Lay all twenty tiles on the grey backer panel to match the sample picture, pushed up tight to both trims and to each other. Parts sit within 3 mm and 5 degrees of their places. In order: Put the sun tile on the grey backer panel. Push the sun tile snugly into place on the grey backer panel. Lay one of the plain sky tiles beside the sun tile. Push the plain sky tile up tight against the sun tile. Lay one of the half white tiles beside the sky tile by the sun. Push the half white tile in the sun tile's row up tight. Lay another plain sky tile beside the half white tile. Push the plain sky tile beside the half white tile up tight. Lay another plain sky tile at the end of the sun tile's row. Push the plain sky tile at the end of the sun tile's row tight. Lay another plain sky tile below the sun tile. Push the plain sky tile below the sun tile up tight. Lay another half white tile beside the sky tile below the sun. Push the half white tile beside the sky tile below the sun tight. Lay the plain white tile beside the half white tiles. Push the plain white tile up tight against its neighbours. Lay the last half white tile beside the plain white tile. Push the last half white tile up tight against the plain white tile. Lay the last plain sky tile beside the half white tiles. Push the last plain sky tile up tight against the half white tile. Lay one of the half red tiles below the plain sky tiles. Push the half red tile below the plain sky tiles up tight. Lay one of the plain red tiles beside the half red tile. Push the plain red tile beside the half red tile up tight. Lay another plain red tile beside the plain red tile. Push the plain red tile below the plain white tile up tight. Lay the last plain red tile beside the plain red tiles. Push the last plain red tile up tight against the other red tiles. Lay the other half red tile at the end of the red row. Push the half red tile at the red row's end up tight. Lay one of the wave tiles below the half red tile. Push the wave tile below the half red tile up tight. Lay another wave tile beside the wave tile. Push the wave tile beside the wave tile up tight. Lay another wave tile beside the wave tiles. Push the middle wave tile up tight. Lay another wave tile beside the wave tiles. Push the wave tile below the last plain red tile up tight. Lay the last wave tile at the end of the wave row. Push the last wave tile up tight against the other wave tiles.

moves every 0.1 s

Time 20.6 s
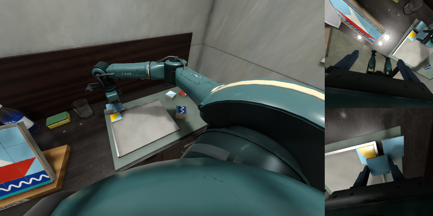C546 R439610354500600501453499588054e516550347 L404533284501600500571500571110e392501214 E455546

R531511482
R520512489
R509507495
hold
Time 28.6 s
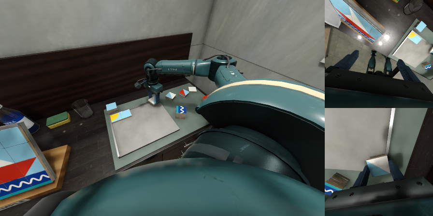C546 R488614374500600500429500571054e557549348 L404533284501600500571500571110e392501214 E455546

R476500483500462500500
R475500483500461500500e481499504
R475500483500461500500
R475499483500461500500
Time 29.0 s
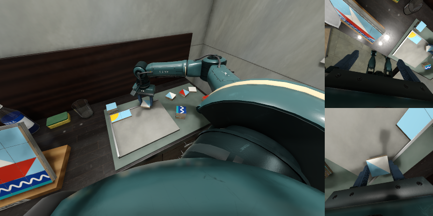C546 R475614365500600500401500511054e549549350 L404533284500600500571500571110e392501214 E455546

R476500483500462500500
R477500484500465500500
R480500486500470500500
R486500490500478500500
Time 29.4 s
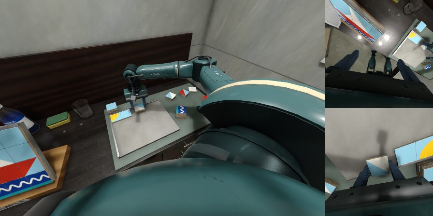C546 R466614359500600500407500462054e541550350 L404533284501600500571500571110e392501214 E455546

R492501494500487500500
R496500497500494500500
R499500499
hold
R500500500500500500500
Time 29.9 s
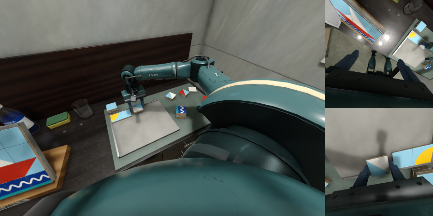C546 R465615357500600500411500454054e539550350 L404533284501600500571500571110e392501214 E455546

R500500500
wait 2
R500505500
R500509500
R500511500
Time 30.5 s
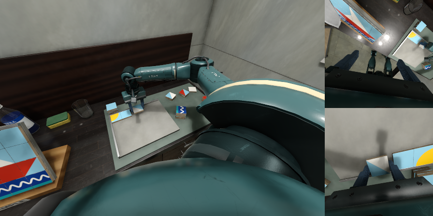C546 R465617357500600500411500455054e538551350 L404533284501600500571500571110e392501214 E455546

R500510501
R499507502
R499505502
R499503502
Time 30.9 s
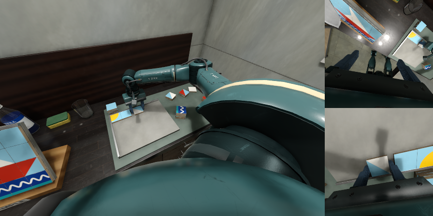C546 R464620358500600500411500454054e538552350 L404533284501600500571500571110e392501214 E455546

R499502502500501500510
R499502502500501500507
hold
hold
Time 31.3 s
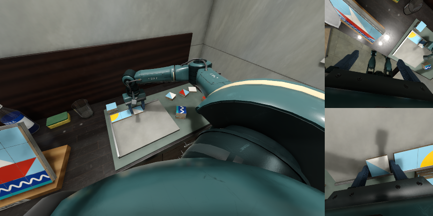C546 R464620359500600499411499455061e537553350 L404533284501600500571500571110e392501214 E455546

hold
R499498500498499506500
R498496501495499511500
R498496500494499512500
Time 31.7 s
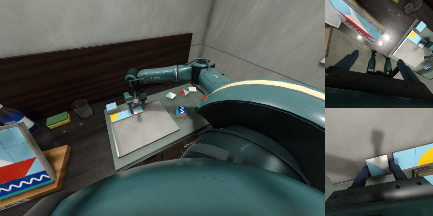C546 R464620359492600496411491455061e541553350 L404533284501600500571500571110e392501214 E455546

R496497499495499510500
R492498497497500505500
R490500496
R491500497
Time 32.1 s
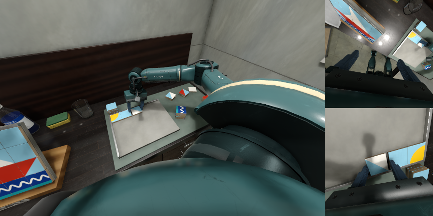C546 R461618358483598491413480455061e543554349 L404533284501600500571500571110e392501214 E455546

R494500498
hold
hold
hold
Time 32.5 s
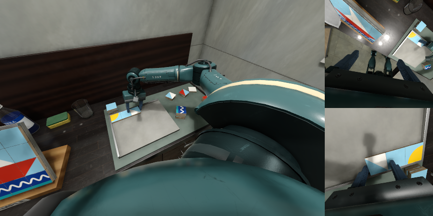C546 R459618357483598491413481455062e542554349 L404533284501600500571500571110e392501214 E455546

R501496501
R503492502500500500510
R502488502500501499500
R499486501500503499500
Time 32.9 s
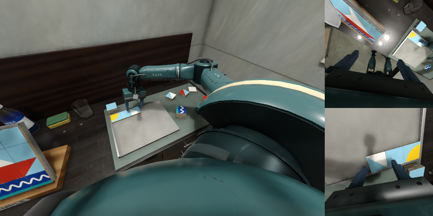C546 R460615358483598491413481455070e542553350 L404533284501600500571500571110e392501214 E455546

R493484501500509496500
R488483502500517493500
R481488503501526492500
R476495503502532491500e462492499
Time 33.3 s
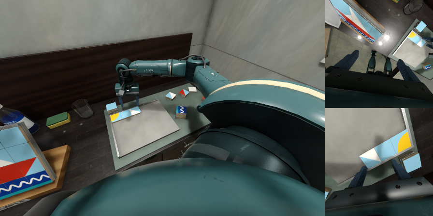C546 R455609359490599495403489479072e534550350 L404533284500600500571500571110e392501214 E455546

R474498503502535492500e461495496
R472498503502538494500e461499493
R472500502501538496500e463500491
R471501502500537498500e465499490
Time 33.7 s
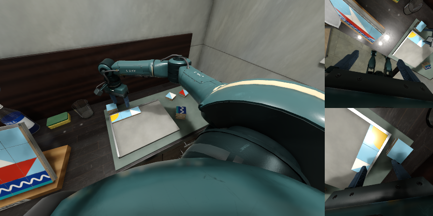C546 R441609360500600500408500540072e516549347 L404534284500600500571500571110e392501214 E455546

R470500503500537500500
R471500502501537500500
R474500502501534500500
R478500502500529501500
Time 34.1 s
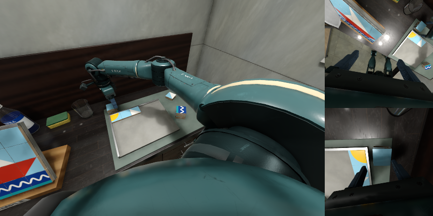C546 R430608361501600500438501578072e502548341 L404533284501600500571500571110e392501214 E455546

R484500501500520501500
R490500501501512500500
R496500501501506500500
R499500500
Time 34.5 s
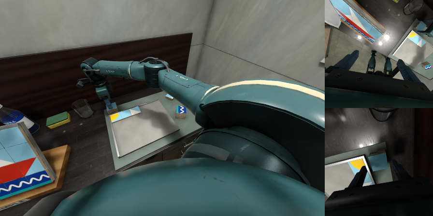C546 R425608361500600500456500590072e496548338 L404533284501600500571500571110e393501214 E455546

hold
hold
hold
R500506500
R501511500
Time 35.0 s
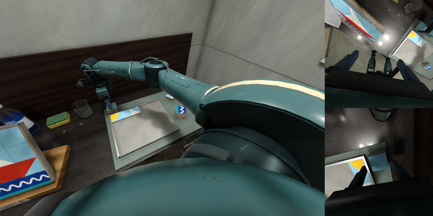C546 R425609361500600500456500590072e496549338 L404533284501600500571500571110e392501214 E455546

R501512500
R500511500
R500510500
R500507500500500500473
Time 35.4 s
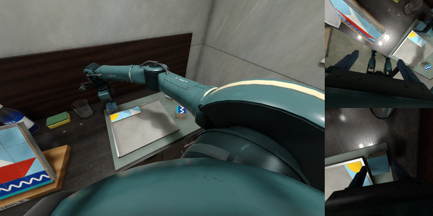C546 R425614361500600500456500590072e496551337 L404533284501600500571500571110e392501214 E455546

R500504500
R500502500
R500501500
hold
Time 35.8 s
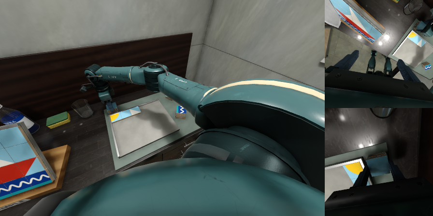C546 R425615362500600500456500590055e496551337 L404533284501600500571500571110e392501214 E455546

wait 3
R500498500
R501495500
R506492500
R513491500
